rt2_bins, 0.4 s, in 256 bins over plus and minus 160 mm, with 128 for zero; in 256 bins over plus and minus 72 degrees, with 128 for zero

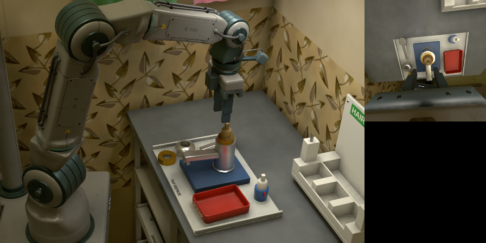R 455 149 1035, -1 0 -100, 27 -96 -1, 42. Camera 268 -1086 1853, 6 82 -56, 100 -5 3

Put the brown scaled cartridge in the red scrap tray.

0 137 125 108 128 128 128 158
